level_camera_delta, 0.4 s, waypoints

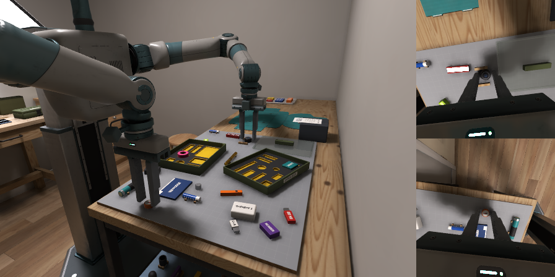R -162 327 489, -1 100 0, -89 -1 45, 34. L 158 327 923, 0 100 0, 89 0 -45, 40. Base. Camera 1180, -1 34 94, 100 4 0

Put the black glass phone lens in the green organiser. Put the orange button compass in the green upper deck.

R500506500499500499500 L500504500500500500501 B500500500
